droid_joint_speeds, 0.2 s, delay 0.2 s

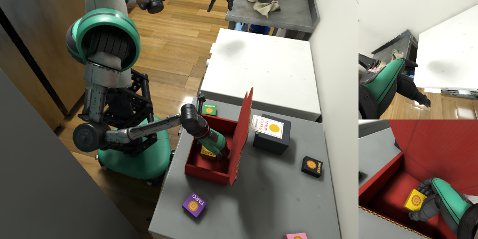R joints -27 35 41 127 42 -79 23, 335 -468 25, -5 12 -99, 89 -45 -10, 66, tips 15 6 125, 21 87 125, 4 87 126, -13 87 121, -28 90 109. L joints 55 37 -24 103 39 -98 27, 571 239 202, 0 0 -100, -100 0 0, 96, tips 15 12 123, 21 -106 124, 4 -106 125, -12 -107 122, -28 -104 102. Torso joints 268. Base. Camera 139 -835 720, 12 60 -79, 98 -19 0

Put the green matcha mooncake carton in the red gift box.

[0.08, 0.13, 0.19, 0.12, 0.17, -0.29, 0.06, 0.31, 0.000, 0.000, 0.000, 0.000, 0.000, 0.000, 0.000, 0.000, 0.000, 0.000, 0.000, 0.000, 0.000, 0.000, 0.000, 0.00, 0.00, 0.00, 0.00, 0.00, 0.00, 0.00, 0.00, 0.000, 0.000, 0.000, 0.000, 0.000, 0.000, 0.000, 0.000, 0.000, 0.000, 0.000, 0.000, 0.000, 0.000, 0.000, 0.000, 0.000, 0.000, 0.00]
